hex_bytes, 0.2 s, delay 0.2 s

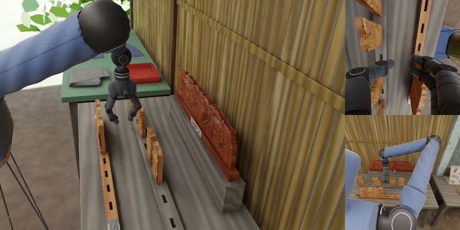R -180 657 1157, -1 100 0, -96 -1 -27, 37, tips 0 -30 176, 15 29 178, -15 29 178. Base. Camera 898, 2 48 88, 100 -4 0

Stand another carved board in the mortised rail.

8FE62C824800800800C16800800800800800800800800800800800800
